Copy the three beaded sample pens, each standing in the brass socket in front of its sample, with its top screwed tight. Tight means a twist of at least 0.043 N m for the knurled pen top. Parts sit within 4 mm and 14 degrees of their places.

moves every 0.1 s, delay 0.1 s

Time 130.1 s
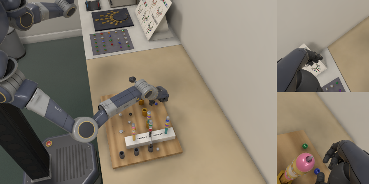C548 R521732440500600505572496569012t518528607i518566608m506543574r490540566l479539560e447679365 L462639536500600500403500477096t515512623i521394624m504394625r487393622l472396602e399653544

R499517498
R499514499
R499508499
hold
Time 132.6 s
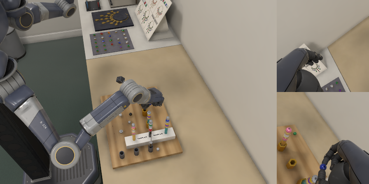C548 R511701408501600504573496568003t518533606i519559608m506545565r490541558l479541553e437677341 L462639536500600500403500477096t515512623i521394624m504394625r487393622l472396602e399653544

R497496493
hold
hold
R500505499
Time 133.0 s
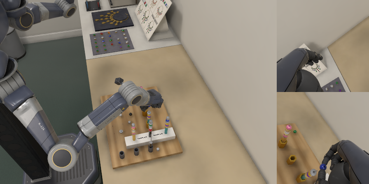C548 R510699406500600504573497568003t518533606i519559608m506545565r490542558l478541552e436677339 L462639536500600500403500477096t515512623i521394624m504394625r487393622l472396602e399653544

R501511498
R500513498
R500512499
R499510500
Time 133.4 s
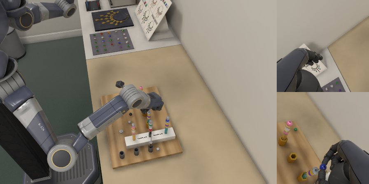C548 R510704405500600504573497568003t518533606i519559608m506545565r490542557l478541552e434678340 L462639536500600500403500477096t515512623i521394624m504394625r487393622l472396602e399653544

R499510500
R499510499
R499508499
R499505500
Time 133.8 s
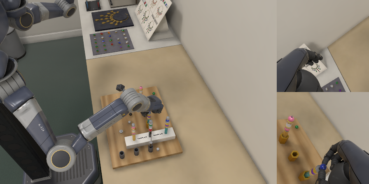C548 R510709405500600504573497568003t518533606i519559608m506545565r490542557l478541552e433681341 L462639536500600500403500477096t515512623i521394624m504394625r487393622l472396602e399653544

hold
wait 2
R499499499
Rt500501499i500497499
Rt500501500i500499500
